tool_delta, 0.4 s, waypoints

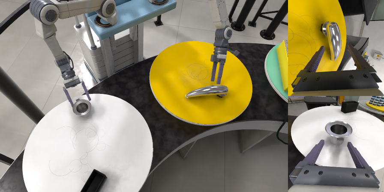R -325 958 538, 43 44 -79, -88 0 -48, 80. L 394 895 640, -8 70 -71, 0 -71 -70, 80. Camera 1085, 1 86 52, 100 -1 0

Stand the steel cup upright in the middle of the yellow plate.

R500500500 L544488416500500500500
